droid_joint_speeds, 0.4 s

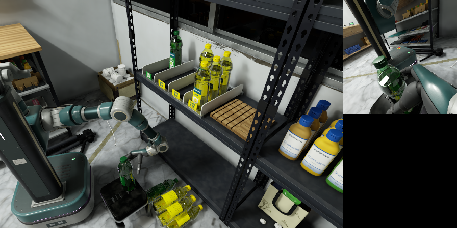R joints 48 119 -135 78 -21 93 62, -133 -458 362, -56 60 -58, 73 68 0, 96, tips 15 -12 123, 21 105 124, 4 106 126, -12 107 122, -28 104 102. Torso joints 137. Base. Camera -889 -469 1360, 74 -22 -64, -27 -96 1

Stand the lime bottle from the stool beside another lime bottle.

[-0.03, 0.04, 0.01, 0.13, -0.01, -0.09, 0.02, 0.10, 0.000, 0.023, 0.002, 0.000, -0.022, 0.002, 0.000, -0.017, -0.002, 0.000, -0.019, 0.000, 0.002, -0.016, 0.006, 0.000, 0.000, 0.000, 0.000]
